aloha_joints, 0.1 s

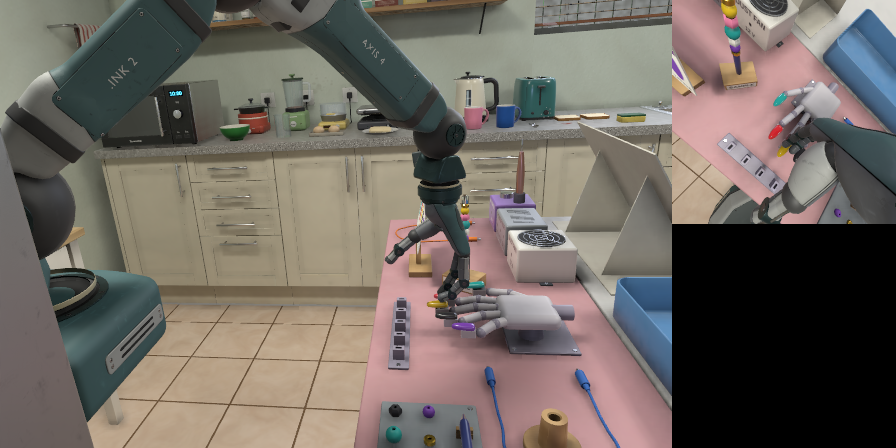R joints 56 42 92 46 35, 375 -413 108, 1 60 -80, -2 -80 -60, 88, tips 15 -5 124, 21 98 125, 4 98 125. Torso joints 650. Base. Camera -358 -402 452, 93 15 -32, 14 -99 -7
[0.981, 0.732, 1.599, 0.811, 0.611, 0.92, 0.015, -0.005, 0.124, 0.021, 0.098, 0.125, 0.004, 0.098, 0.125, 0.650, 0.000, 0.000, 0.000]

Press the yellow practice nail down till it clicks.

[0.979, 0.733, 1.598, 0.811, 0.613, 0.92, 0.015, -0.005, 0.124, 0.021, 0.098, 0.125, 0.004, 0.099, 0.125, 0.650, 0.000, 0.000, 0.000]
